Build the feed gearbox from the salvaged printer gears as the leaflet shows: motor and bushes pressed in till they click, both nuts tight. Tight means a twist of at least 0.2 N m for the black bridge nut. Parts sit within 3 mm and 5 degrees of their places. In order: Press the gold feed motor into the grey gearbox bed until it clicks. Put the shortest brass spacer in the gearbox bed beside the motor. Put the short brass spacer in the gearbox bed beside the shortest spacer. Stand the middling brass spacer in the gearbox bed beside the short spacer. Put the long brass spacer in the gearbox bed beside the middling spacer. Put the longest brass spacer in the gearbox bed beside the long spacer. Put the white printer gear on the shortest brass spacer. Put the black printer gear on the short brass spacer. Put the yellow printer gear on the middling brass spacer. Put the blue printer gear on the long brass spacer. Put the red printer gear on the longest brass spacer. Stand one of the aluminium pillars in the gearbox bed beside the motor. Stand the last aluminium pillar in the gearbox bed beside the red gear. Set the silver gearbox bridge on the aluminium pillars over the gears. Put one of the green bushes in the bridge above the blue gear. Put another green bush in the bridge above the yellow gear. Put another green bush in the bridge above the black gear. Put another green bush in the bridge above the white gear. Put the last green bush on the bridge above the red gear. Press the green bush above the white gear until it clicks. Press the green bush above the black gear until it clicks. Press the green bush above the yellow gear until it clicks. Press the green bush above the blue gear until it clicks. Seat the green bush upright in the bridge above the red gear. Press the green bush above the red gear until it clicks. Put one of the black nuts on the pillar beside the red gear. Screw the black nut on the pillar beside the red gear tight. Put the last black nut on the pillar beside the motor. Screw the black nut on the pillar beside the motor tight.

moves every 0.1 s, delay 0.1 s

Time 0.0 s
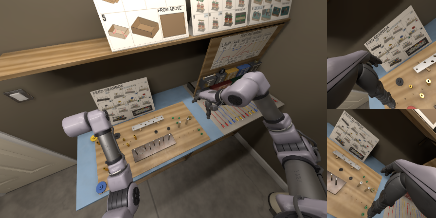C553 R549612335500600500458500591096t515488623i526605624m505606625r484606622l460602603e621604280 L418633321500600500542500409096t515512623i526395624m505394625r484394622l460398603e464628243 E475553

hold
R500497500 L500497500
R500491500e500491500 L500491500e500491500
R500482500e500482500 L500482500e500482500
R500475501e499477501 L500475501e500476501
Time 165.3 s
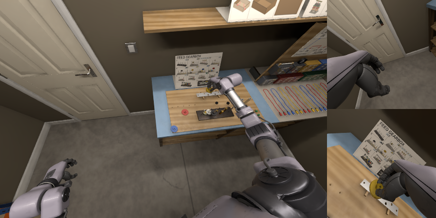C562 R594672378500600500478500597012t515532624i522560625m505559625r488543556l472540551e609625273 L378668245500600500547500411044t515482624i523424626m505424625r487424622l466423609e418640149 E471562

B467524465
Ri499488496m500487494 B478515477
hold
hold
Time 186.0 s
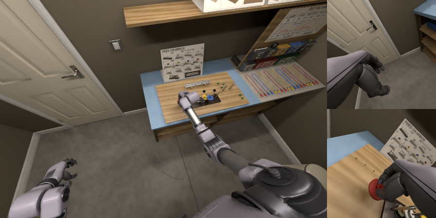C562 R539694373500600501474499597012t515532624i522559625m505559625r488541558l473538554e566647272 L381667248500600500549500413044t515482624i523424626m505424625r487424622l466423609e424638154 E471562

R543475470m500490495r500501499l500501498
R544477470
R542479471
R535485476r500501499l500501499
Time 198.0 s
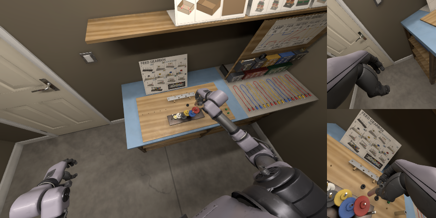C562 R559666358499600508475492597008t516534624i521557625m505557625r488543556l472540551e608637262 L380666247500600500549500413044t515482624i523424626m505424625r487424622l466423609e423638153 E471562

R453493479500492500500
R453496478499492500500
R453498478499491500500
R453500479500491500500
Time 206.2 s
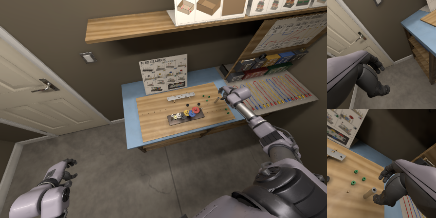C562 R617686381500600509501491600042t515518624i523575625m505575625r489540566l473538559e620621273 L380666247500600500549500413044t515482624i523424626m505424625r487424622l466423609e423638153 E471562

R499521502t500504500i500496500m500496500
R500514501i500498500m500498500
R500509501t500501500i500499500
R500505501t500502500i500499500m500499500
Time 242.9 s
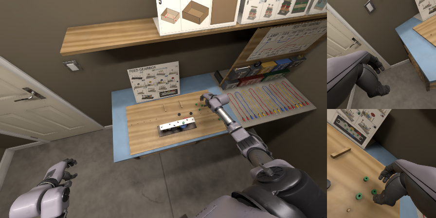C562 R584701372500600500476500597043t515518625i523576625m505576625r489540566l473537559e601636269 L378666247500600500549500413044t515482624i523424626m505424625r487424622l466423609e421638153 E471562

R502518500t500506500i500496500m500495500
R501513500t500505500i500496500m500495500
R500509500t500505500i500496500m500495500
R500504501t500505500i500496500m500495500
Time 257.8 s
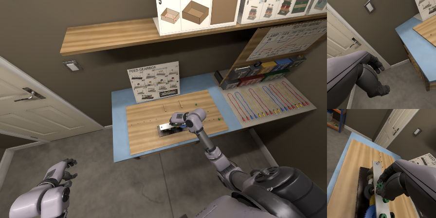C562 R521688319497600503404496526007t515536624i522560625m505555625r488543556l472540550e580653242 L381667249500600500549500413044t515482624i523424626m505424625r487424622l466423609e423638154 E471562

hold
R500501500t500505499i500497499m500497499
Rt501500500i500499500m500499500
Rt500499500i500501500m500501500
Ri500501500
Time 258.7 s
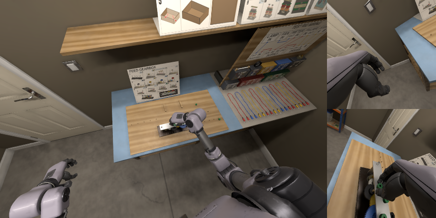C562 R521687319497600502404497527011t515533624i522562625m505558626r488543556l472540550e580653242 L381667249500600500549500413044t515482624i523424626m505424625r487424622l466423609e423638154 E471562

R512476514500504500500t500489500i501511500m500514500r500497506
R523482525499507500500t500488500i501511500m500513500r500498508l500499504
R533490535499509499500t500491500i501508500m500508500r500499506l500499504
R536498539499510500500i500504500r500500504l500499504
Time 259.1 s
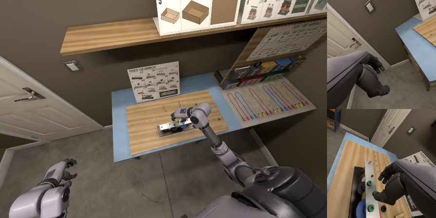C562 R528678326498600502406497533038t515521624i523575625m505573625r489540563l473539555e588651249 L381667249500600500549500413044t515482624i523424626m505424625r487424622l466423609e423638154 E471562

R535506538499510500500i500501500m500502500l500499504
R536511538500510500500i500499500r500500501l500499503
R535516537500510500500
R535519537500510500500
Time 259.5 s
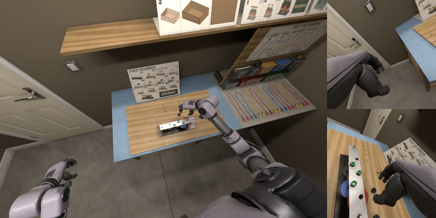C562 R542681342498600501411498546044t515517624i523577625m505576625r489540566l473538559e603641261 L381667249500600500549500413044t515482624i523424626m505424625r487424622l466423609e423638154 E471562

R534521537500510499500
R533521536500510499500
R534521537500510499500
R534521536501510499500
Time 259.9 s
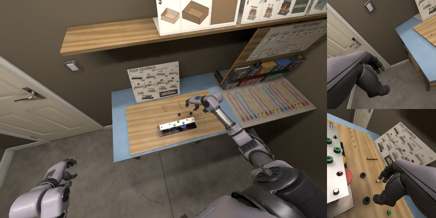C562 R557690357498600500419499558044t515517624i523576625m505576625r489540566l473538560e606637268 L381667249500600500549500413044t515482624i523424626m505424625r487424622l466423609e423638154 E471562

R534522537501510499500
R532521534500509499500
R526517529500508499500
R519512521500506499500
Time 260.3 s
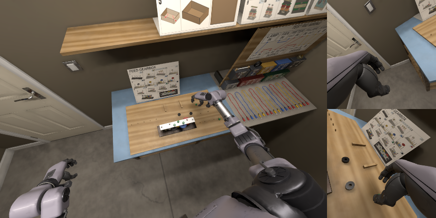C562 R571698372499600500428499569044t515517624i523576625m505576625r489540566l473538560e602635277 L381667249500600500549500413044t515482624i523424626m505424625r487424622l466423609e423638154 E471562

R509507511
hold
hold
hold
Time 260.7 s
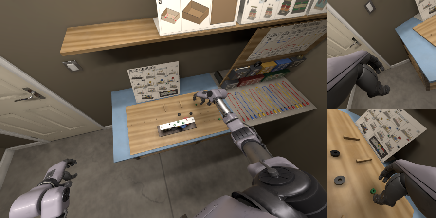C562 R574700376499600500430500572044t515517624i523576625m505576625r489540566l473538560e598634282 L381667249500600500549500413044t515482624i523424626m505424625r487424622l466423609e423638154 E471562

R500512499t500502500i500498500m500498500
R500522499t500505500i500495500m500495500
R500525499t500505500
R500519501t500505500i500495500m500495500
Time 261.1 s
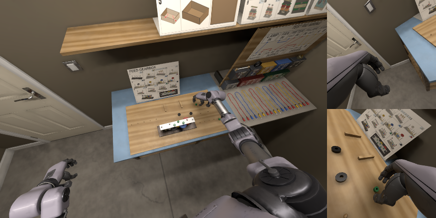C562 R574706376499600500430500572038t515520624i523573625m505573625r489540566l473538560e596634282 L381667249500600500549500413044t515482624i523424626m505424625r487424622l466423609e423638154 E471562

R500513501t500504500i500495500m500495500
R500509500t500504500i500495500m500495500
R500505500t500504500i500495500m500495500
R500502500t500505500i500495500m500495500
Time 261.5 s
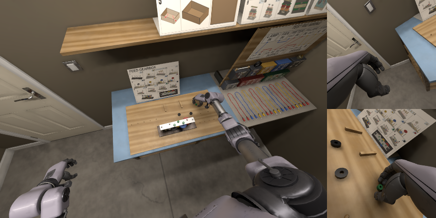C562 R574711376500600500430500572027t515525625i522567625m505567625r489540566l473538560e592635284 L381667249500600500549500413044t515482624i523424626m505424625r487424622l466423609e424638154 E471562

Rt500505500i500495500m500495500
R500500500t500505500i500495500m500495500
Rt500505500i500495500m500495500
Rt500505500i499495500m500495500
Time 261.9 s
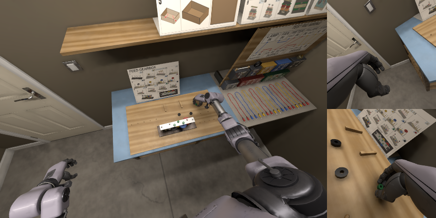C562 R574712376500600500430500572016t515530625i522561625m505561625r489540566l473538560e591635285 L381667249500600500549500413044t515482624i523424626m505424625r487424622l466423609e423638154 E471562

Rt500505500i499495500m500495500
Rt500505500i499494500m500495500
R500499500t500503499i500498499m500499499
R499489499t501507497i500497498m500498498r500500499l500500499
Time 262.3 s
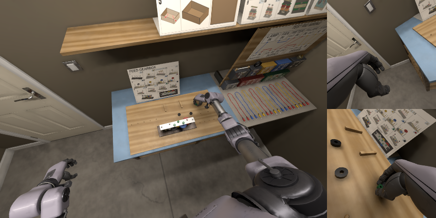C562 R574711376500600500430500572009t515533625i521557626m505557626r489540566l473538560e591635285 L381667249500600500549500413044t515482624i523424626m505424625r487424622l466423609e423638154 E471562

R497478496500498500500t501512496i500496498m500496498r500500497l500500497
R487474488500493500500t501513496i500495498m500495498
R475477478500488500500t501511497i500494498r500500497
R467481471500485501500i499493498m500494497r500500497l500500498
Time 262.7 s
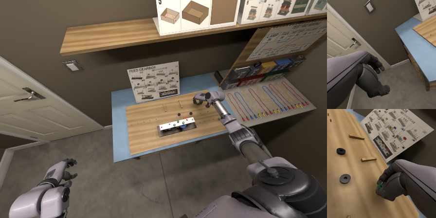C562 R571703373500600500426500567007t515535624i521558625m505557625r489540563l473538557e596635281 L381667249500600500549500413044t515482624i523424626m505424625r487424622l466423609e423638154 E471562

R465482469500483501500l500500498
R465482469500483501500r500500497l500500498
R463483468500483501500r500501497l500500498
R464483468500482501500
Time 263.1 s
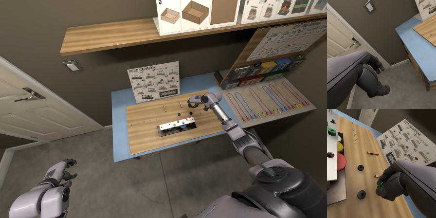C562 R556695360500600501412499548007t515535624i521557626m505557625r489540560l473538555e600638273 L381667249500600500549500413044t515482624i523424626m505424625r487424622l466423609e423638154 E471562

R464483469499482501500m500495498r500501498l500501498
R464483469499482501500
R463483468500482501500r500501498l500501498
R463483468500482501500
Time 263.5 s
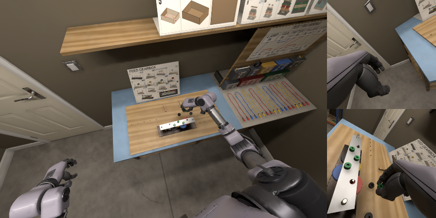C562 R542688347499600501403499525007t515535624i521557626m505557625r488541557l473539553e598641269 L381667249500600500549500413044t515482624i523424626m505424625r487424622l466423609e423638154 E471562

R464483469499483500500
R463483469500482500500r500501499l500501499
R462486469500482501500
R463495469500482501500
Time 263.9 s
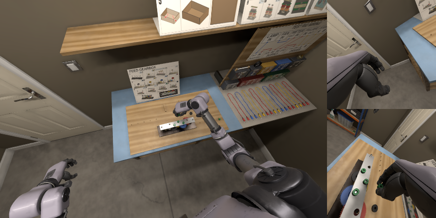C562 R527681334499600502400499500007t515535624i521557626m505557625r488542556l472539551e588646265 L381667249500600500549500413044t515482624i523424626m505424625r487424622l466423609e424638154 E471562

R464503470500483500500
R469509474499485500500
R478510481499489500500
R489506491
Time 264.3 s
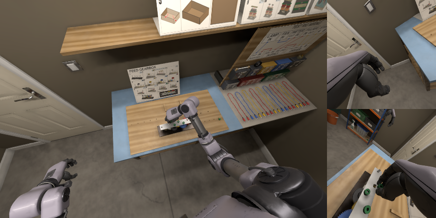C562 R511682321498600501402498478007t515535624i521557626m505557625r488543555l472540551e568651258 L378666247499600500549500413044t515482624i523424626m505424625r487424622l466423609e421638153 E471562

hold
hold
hold
R501503500
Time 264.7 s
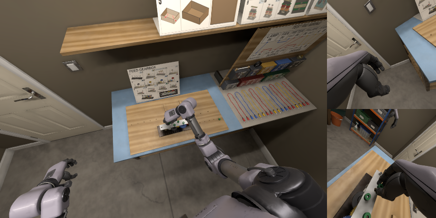C562 R512684321498600501403498475007t515535624i521557626m505557625r488543555l472540551e566652258 L381667249500600500549500413044t515482624i523424626m505424625r487424622l466423609e423638154 E471562

R502505501500500501500
R502506501
R501505501
R500505500
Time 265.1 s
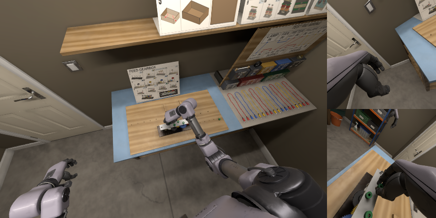C562 R512686321497600501403497475007t515535624i521557626m505557625r488543555l472540551e568652258 L381667249500600500549500413044t515482624i523424626m505424625r487424622l466423609e423638154 E471562

R500504500
R500503500
hold
hold
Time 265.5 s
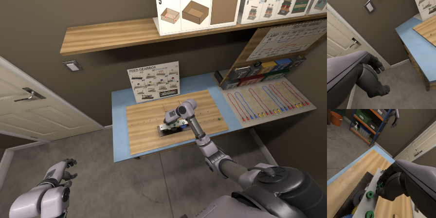C562 R512687321497600501403497475007t515535624i521557626m505557625r488543555l472540551e568652258 L381667249500600500549500413044t515482624i523424626m505424625r487424622l466423609e423638154 E471562

hold
R500501500
R500503500
hold
hold
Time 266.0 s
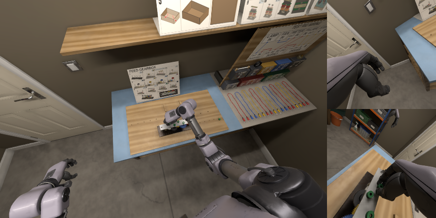C562 R512688321497600501403497475007t515535624i521557626m505557625r488543555l472540551e567652257 L381667249500600500549500413044t515482624i523424626m505424625r487424622l466423609e423638154 E471562

R500502500t501508498i500495498m500496498
Rt500503499i500498499m500499499
Rt500499500i500501500m500501500
R500501500
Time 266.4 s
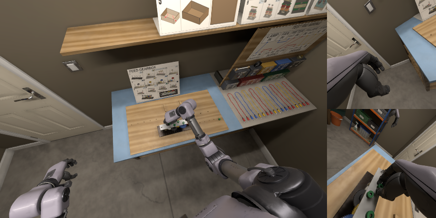C562 R512688321497600501403497475008t515535624i521558626m505557625r488543555l472540551e567652257 L381667249500600500549500413044t515482624i523424626m505424625r487424622l466423609e423638154 E471562

R500500500t500499500i500501500m500501500
R500497500t500498500
R500488500t500496500i500503500m500503500
R502478501t500493500i501508500m500508500r500499503l500499502
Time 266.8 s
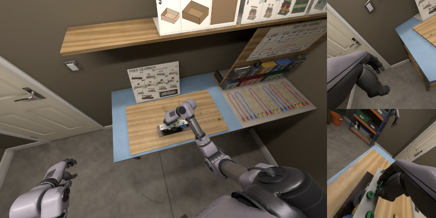C562 R512687321497600501403497475011t515533624i522559626m505559625r488543555l472540551e567652257 L381667249500600500549500413044t515482624i523424626m505424625r487424622l466423609e423638154 E471562

R514477506500498500500t500491500i501510500m500510500r500499505l500499504
R527481512499496500500t500489500i501511500m500511500r500499506l500499504
R539489517499495499500t500489500i501510500m500511500r500499506l500499505
R545496520500494499500t500493500r500499505l500499504
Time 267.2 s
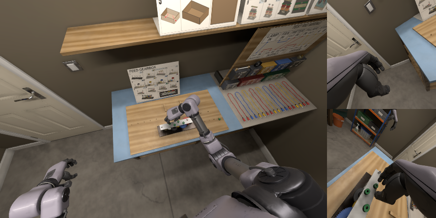C562 R515678322497600501404497473030t515524624i522569626m505569625r488542560l473539554e572649261 L378666247500600500549500413044t515482624i523424626m505424625r487424622l466423609e421637153 E471562

R547501520500494499500t500497500m500504500r500499504l500499504
R548502520500494500500
R548502520500494500500
R548503520500494499500
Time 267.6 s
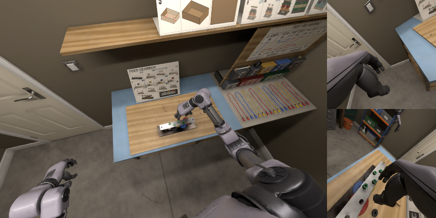C562 R536678332498600501407499465043t515517624i523576626m505576625r489540565l473538559e594641272 L381667249500600500549500413044t515482624i523424626m505424625r487424622l466423609e423638154 E471562

R546505521500495499500
R546508521500495499500
R543515519500495500500
R539523517500495499500
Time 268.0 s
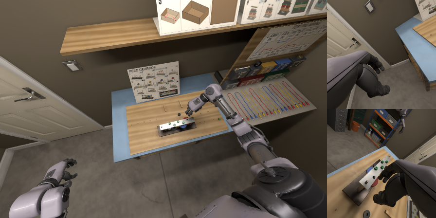C562 R556680340499600500410499457043t515518624i523576626m505576625r489540566l473537559e605632278 L381667249500600500549500413044t515482624i523424626m505424625r487424622l466423609e423638154 E471562

R530534513500496499500
R521541509500497499500
R513537505500498499500
R508528503
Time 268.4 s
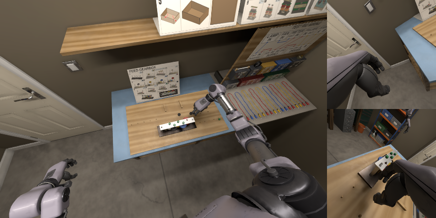C562 R569693346499600500412499452043t515518624i523576626m505576625r489540566l473537559e601631283 L381667249500600500549500413044t515482624i523424626m505424625r487424622l466423609e423638154 E471562

R504515502501499499500
hold
hold
hold
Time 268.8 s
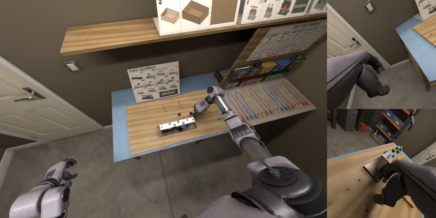C562 R572700347499600500413499451043t515518624i523576626m505576625r489540566l473537559e596632285 L381667249500600500549500413044t515482624i523424626m505424625r487424622l466423609e424638154 E471562

hold
B495494500
B487483500
B478471499
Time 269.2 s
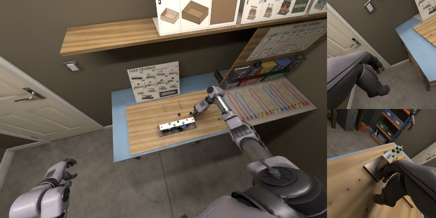C562 R572701347499600500413500451043t515518624i523576626m505576625r489540566l473537559e596633285 L381666249499600500549500413044t515482624i523424626m505424625r487424622l466423609e424638154 E471562

R503500500 B470461499
B465454499
B463450500
B463450500
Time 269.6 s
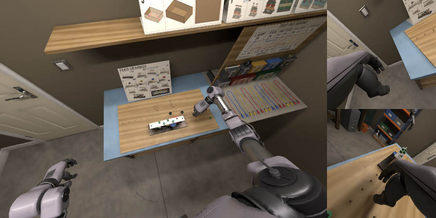C562 R575701348500600500413500451043t515518624i523576626m505576625r489540566l473537559e597633287 L385667250500600500549500413044t515482624i523424626m505424625r487424622l466423609e424639156 E471562

B466455500
B472464500
B481475500
B490487500
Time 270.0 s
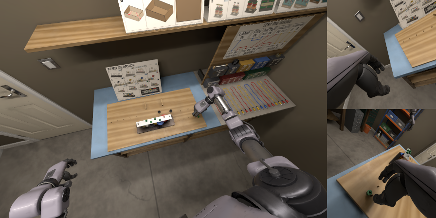C562 R575704348500600500413500451043t515518624i523576626m505576625r489540566l473537559e598636286 L384670250500600500549500413044t515482624i523424626m505424625r487424622l466423609e425642156 E471562

hold
hold
hold
hold
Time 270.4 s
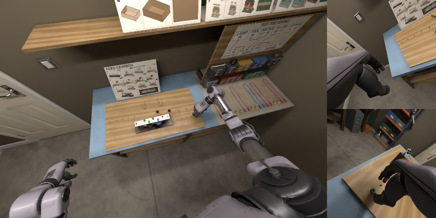C562 R572704346500600500413500451043t515518624i523576626m505576625r489540566l473537559e597636284 L382670247500600500549500413044t515482624i523424626m505424625r487424622l466423609e424642153 E471562

hold
R500502500t500501500i500499500m500499500
R501511499t500505500i500495500m500496500
R502520499t500506500i499494500m500495500
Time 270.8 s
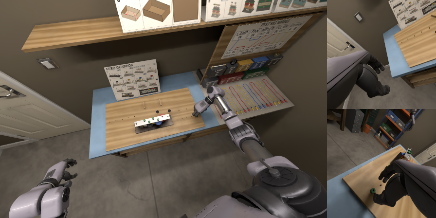C562 R572704346500600500413500451042t515518624i523575626m505576625r489540566l473537559e597636284 L382670247500600500549500413044t515482624i523424626m505424625r487424622l466423609e424642153 E471562

R501523499i499494500m500495500
R500519500t500504500i499494500m500495500
R500513500t500503500i499494500m500495500
R500509500t500503500i499493500m500495500
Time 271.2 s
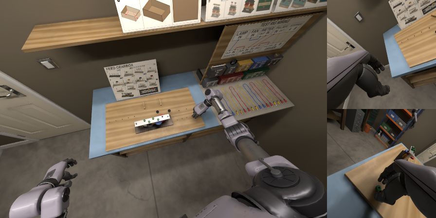C562 R573713345499600500413499451029t515524624i522568626m505569625r489540566l473537559e591637286 L382670247500600500549500413044t515482624i523424626m505424625r487424622l466423609e424642153 E471562

Rt500504500i499493500m500495500
R501502500t500504500i499493499m500495500
Rt500504500i499493499m500495500
R500501500t500504500i499494500m500495500
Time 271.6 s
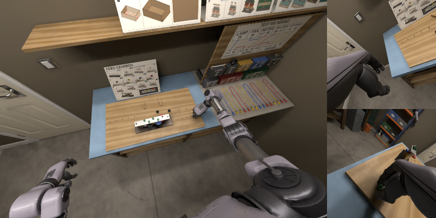C562 R573715345500600500413500451018t515528624i522559625m505563626r489540566l473537559e590637286 L382670247500600500549500413044t515482624i523424626m505424625r487424622l466423609e424642153 E471562

Rt500504500i500495500m500495500
Rt500504500i500495500m500494500
Rt500505500i500495500m500494500
Rt500501500i500499500m500499500
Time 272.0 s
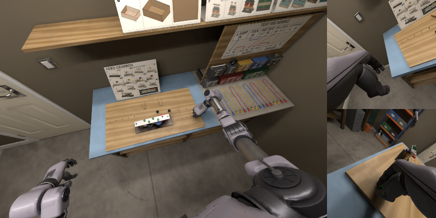C562 R573715345500600500413500451009t515531625i521554626m505557626r489540566l473537559e589637287 L382670247500600500549500413044t515482624i523424626m505424625r487424622l466423609e424642153 E471562

R500498500t500506498i500497498m500498498l500500499
R500488500t501511497i500495497m500496497r500500497l500500498
R500476500500501500500t502514496i500496498m500495497l500500497
R495470497500505500500t502513496i500498498m500496498r500500497
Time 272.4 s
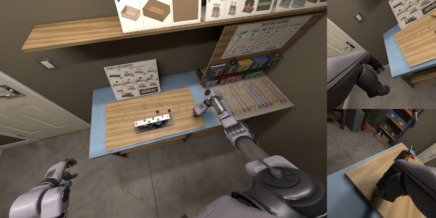C562 R573711345500600500413500451005t515532624i521549625m505556625r489540564l473538558e591637286 L382670247500600500549500413044t515482624i523424626m505424625r487424622l466423609e424642153 E471562

R489472493500510500500i500502499m500494497r500500497l500500498
R483478489500514501500l500500498
R480481487500516501500i500500498r500500497l500500498
R478483486500518501500t500508498i500498499r500501497l500500498
